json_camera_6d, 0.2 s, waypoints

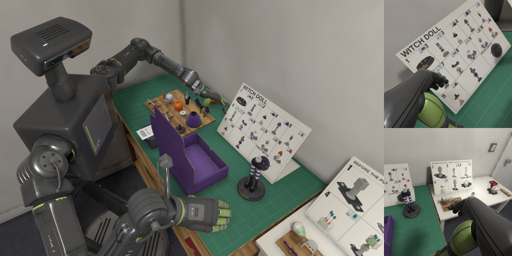R 32 210 667, 7 30 95, 99 7 -10, 96, tips 15 -12 123, 21 106 124, 4 106 125, -13 107 122, -28 104 102. L 114 -75 1246, 12 84 53, -98 18 -5, 91, tips 16 6 124, 21 -100 125, 4 -100 125, -12 -100 122, -28 -100 105. Base. Camera 954, -1 -74 -68
{"right": {"position": [0.032, 0.210, 0.667], "rotation": [0.091, -0.952, 0.291, 0.993, 0.065, -0.097], "gripper": 0.096, "thumb": [0.015, -0.012, 0.123], "index": [0.021, 0.106, 0.124], "middle": [0.004, 0.106, 0.125], "ring": [-0.013, 0.107, 0.122], "little": [-0.028, 0.104, 0.102]}, "left": {"position": [0.114, -0.075, 1.246], "rotation": [0.138, 0.518, -0.844, -0.983, 0.177, -0.052], "gripper": 0.091, "thumb": [0.016, 0.006, 0.124], "index": [0.021, -0.100, 0.125], "middle": [0.004, -0.100, 0.125], "ring": [-0.012, -0.100, 0.122], "little": [-0.028, -0.100, 0.105]}, "base": [0.000, 0.000, 0.000]}

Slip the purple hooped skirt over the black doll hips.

{"right": {"position": [0.033, 0.210, 0.667], "rotation": [0.091, -0.953, 0.289, 0.993, 0.065, -0.097], "gripper": 0.096, "thumb": [0.015, -0.012, 0.123], "index": [0.021, 0.106, 0.124], "middle": [0.004, 0.106, 0.125], "ring": [-0.013, 0.107, 0.122], "little": [-0.028, 0.104, 0.102]}, "left": {"position": [0.079, -0.091, 1.280], "rotation": [0.265, 0.455, -0.851, -0.955, 0.248, -0.164], "gripper": 0.091, "thumb": [0.015, 0.006, 0.124], "index": [0.021, -0.100, 0.125], "middle": [0.004, -0.099, 0.125], "ring": [-0.012, -0.100, 0.122], "little": [-0.028, -0.100, 0.105]}, "base": [0.000, 0.000, 0.000]}
